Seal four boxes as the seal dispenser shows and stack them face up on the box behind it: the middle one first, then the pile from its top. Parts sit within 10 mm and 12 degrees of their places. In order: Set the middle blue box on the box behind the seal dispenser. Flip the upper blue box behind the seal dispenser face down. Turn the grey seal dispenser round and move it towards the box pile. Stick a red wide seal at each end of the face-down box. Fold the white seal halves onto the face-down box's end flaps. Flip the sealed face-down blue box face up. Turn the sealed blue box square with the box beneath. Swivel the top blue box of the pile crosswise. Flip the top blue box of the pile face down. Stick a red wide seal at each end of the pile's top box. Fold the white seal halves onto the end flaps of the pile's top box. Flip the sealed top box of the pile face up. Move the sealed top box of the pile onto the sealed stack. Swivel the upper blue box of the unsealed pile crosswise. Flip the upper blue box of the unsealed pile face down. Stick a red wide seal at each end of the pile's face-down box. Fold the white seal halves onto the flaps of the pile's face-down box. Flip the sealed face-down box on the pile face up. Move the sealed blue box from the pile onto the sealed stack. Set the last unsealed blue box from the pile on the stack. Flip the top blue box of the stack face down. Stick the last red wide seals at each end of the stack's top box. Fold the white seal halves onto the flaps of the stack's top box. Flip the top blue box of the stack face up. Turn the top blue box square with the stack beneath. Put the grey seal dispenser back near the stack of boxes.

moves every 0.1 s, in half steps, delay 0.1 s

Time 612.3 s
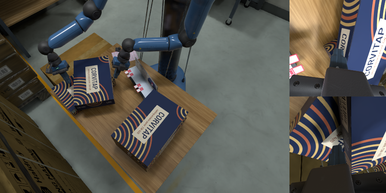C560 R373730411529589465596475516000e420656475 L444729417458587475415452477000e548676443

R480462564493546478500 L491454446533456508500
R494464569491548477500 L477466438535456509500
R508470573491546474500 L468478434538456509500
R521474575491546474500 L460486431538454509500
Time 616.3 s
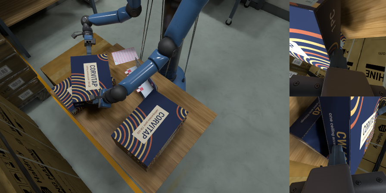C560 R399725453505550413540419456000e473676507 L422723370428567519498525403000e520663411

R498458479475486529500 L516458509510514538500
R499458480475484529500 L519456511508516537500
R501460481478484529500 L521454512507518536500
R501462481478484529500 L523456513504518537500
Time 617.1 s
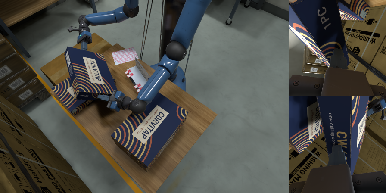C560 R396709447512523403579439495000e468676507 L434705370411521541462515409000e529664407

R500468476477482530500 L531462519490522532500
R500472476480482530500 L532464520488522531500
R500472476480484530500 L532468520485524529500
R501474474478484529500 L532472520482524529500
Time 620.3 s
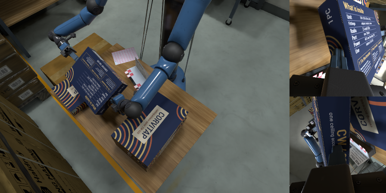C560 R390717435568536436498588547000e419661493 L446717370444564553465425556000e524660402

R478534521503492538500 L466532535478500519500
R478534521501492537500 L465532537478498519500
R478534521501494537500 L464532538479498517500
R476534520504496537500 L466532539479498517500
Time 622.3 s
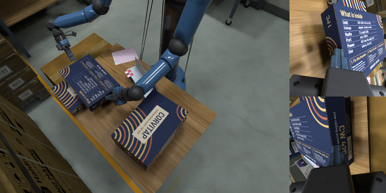C560 R373729450540573444446568550000e425665498 L436729380426562525478442578000e533671421

hold
hold
R509486501499494502536 L509492504498506496536
R520472499498488506500 L520486506495516494500
R543456493499480512500 L534480514492528490500
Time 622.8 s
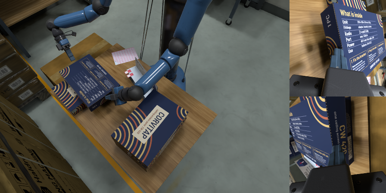C560 R374727450540573445443567548000e428667498 L437728381428564527480443580000e533671421

R564446488500472517500 L546478522489538485500
R584452480501468520500 L551482528485546483500
R597466475502466518500 L551490532484548481500
R605484471501464516500 L548498533484548481500
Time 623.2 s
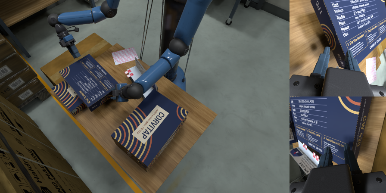C560 R392716446541580456424557532036e443673498 L448724387448576540502454589036e533671421

R609498468501464516500 L546504532485548483500
R611504469503462514500 L543510529486548481500
R610508474504462512500 L543516529486548481500
R611512477505460511500 L542520527488548482500
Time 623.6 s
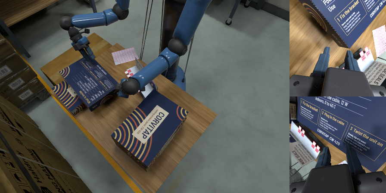C560 R413716440542585468413548513036e458676501 L457726393472585545526461589036e531670421

R610516481506458509500 L542522524488548482500
R606526483509458508500 L541524521488550482500
R602536483512456508500 L542526520488552482500
R595548483514454505500 L544526518486552481500
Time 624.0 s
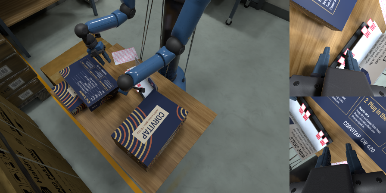C560 R437721436542590487410541487036e465676503 L466731398501591542553464577036e528670423

R588556481515454506500 L543526515486550481500
R580560482515456506500 L540526513488548482500
R569558484514460505500 L535524512491544484500
R550544488511470502500 L526518508494534488500
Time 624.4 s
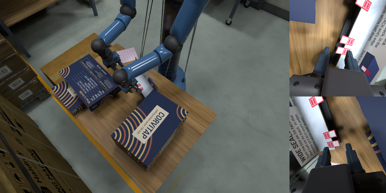C560 R456734432538592512417540461036e464676498 L475737401527592528573462556036e527670427

R530528492506480502500 L517510504496522492500
R513514495 L507504500498510496500
R504504498502498501500 L502500501498502499500
hold
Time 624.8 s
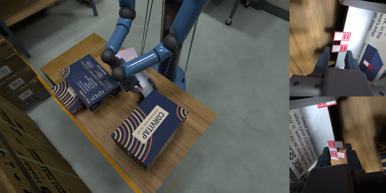C560 R462739430535591521422540453036e464675494 L479739402535591521579459546036e526670428

R500498500
R502502501499500497500 L500502500
R506512502502502494500 L505514503503500495500
R509524504505502489500 L509526504507500490500
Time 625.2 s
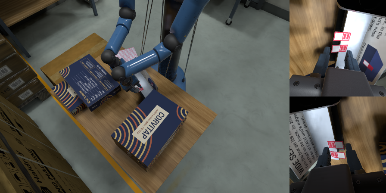C560 R462740430536591521422542453036e464675494 L479740402536591521578459547036e526670427

R511528505508500488500 L511528505508500488500
R508524506507500490500 L511524505505500489500
R507514505503500492500 L507516505502500494500
R505504503 L505506503501500498500
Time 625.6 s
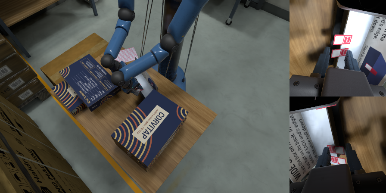C560 R464745431543587525426550456036e462675490 L481745403543587525574450544036e522668425

R508488506 L508488506
R512478508 L512476508
R503488502 L503486502
R495502497 L495502497
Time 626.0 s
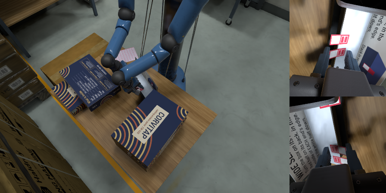C560 R466743432544586525426550455036e463675492 L483743404543587526574450544036e524669426

R493506495 L492506494
hold
hold
hold
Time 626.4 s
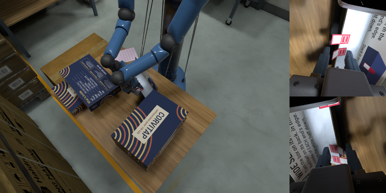C560 R465744432544586525426551456036e463675491 L481744403543587526574450544036e523668426

hold
L502500501
R500500500502500501464 L500500500500500500464
hold
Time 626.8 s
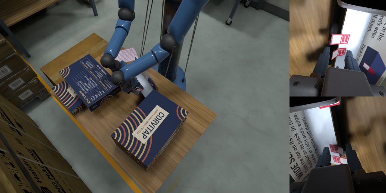C560 R465744432543586525426550456036e463675491 L482744403543587526574450544036e523668426

hold
hold
hold
hold
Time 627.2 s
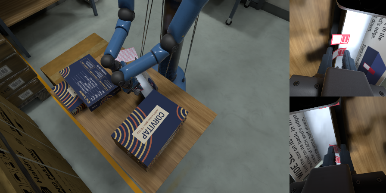C560 R465744432543586526426550456000e463675491 L482744403543587526574450544004e523668426

hold
hold
R498496499 L498498499
R498490499498502499500 L498492499500498500500
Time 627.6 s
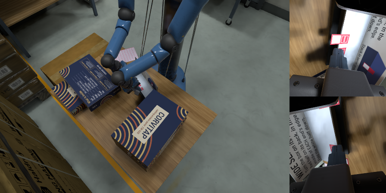C560 R465744432543586526426550456000e463675491 L482744403543586526574450544000e523668426

R492478497497506501500 L489480495497492501500
R485462497496514502500 L479470488493484503500
R473450493495522504500 L466464482488474504500
R462444491494530505500 L458462476486464503500
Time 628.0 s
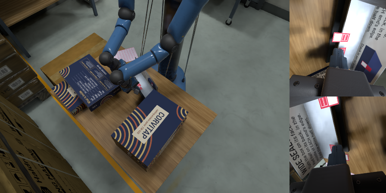C560 R461736431544588518421548462000e463675495 L477738401539588526569453555000e522668425

R452442489493536507500 L453462473485458504500
R445446489493538507500 L455464474485454504500
R441452491493538507500 L457468475486454503500
R434458493494538508500 L458470476486454503500
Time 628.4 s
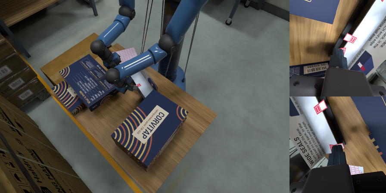C560 R451725429543590503411542481000e463676498 L468731396529592527550461578000e518665421

R427466496497538508500 L461470478486454503500
R420474500498538506500 L461472478488454504500
R411482506500536507500 L460476480491452503500
R404488512503536507500 L459478482491452503500
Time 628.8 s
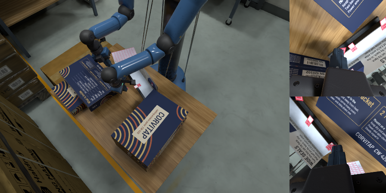C560 R431718429536593488408537510000e460675498 L458724390515595526515471595000e516664419

R401494517505536506500 L458480483492454504500
R399498520505536506500 L459484486494454505500
R400500526508534506500 L456488487495452504500
R398500532508534506500 L456490487495452504500
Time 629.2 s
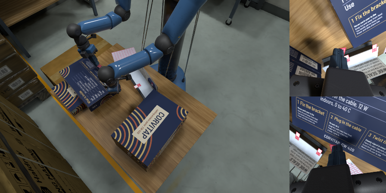C560 R412717432529594483412533533000e453674494 L450721387505597525486476596000e514662416

R399504535508536506500 L455494488495452507500
R399508537508536506500 L455498488495454507500
R405510536507534507500 L455502488497454505500
R412514536507532507500 L455506491497456505500
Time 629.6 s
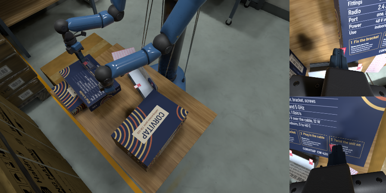C560 R390718440521596482423527558000e444672493 L440720384493597521453478586000e511660415

R427514532507526505500 L464508492497464505500
R451510522505518503500 L476506496499476504500
R474506513503510502500 L488504496501486503500
hold
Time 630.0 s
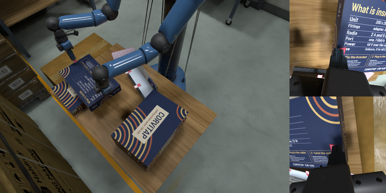C560 R376721446515597483434523571000e438670492 L433721383485597517435477572000e509659415

R500500500
hold
hold
R500510500 L499508502
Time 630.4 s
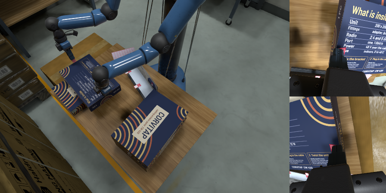C560 R375721447515597483434522572000e438670492 L433722383485597517434477572000e509659415

R501520498 L499518502
R501522498 L500522500
R501522498497502501500 L503522499
R501518498 L503516499497500501500
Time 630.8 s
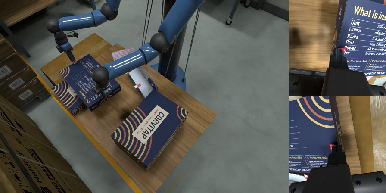C560 R375726446514597482434523572000e438670492 L433726383485597517434477572000e509658415

R502512501500500500500 L500510500
L499506502
hold
hold
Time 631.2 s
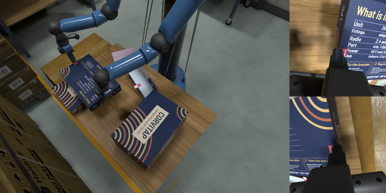C560 R375727446515597482434523572000e438670492 L433728383485598516434478572000e509658415

hold
R500500500500500500516 L502500501501500498516
hold
hold
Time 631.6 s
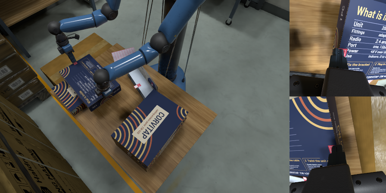C560 R375728446515597482434523572000e438670492 L433728383485598516434478572000e509658415

hold
L500500500
hold
R500500500
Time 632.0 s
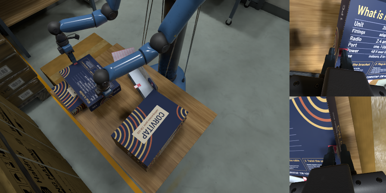C560 R375728446515597482434523572016e438670492 L433728383485598516434478572016e509658415

R501508498 L497508501
R502514497503500499500 L496516502
R501510498
R500502500498500499500 L500504500501500503500
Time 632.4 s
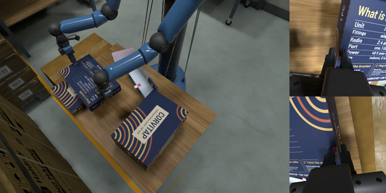C560 R376729446515598484434522572016e438670492 L433729383485598516434478572016e508657415

R498498503495500494500 L502498497505500506500
R492492509488500489500 L508492491512500511500
R482492519481500485500 L518494481517500517500
R477502526479500481500 L523502477521502519500
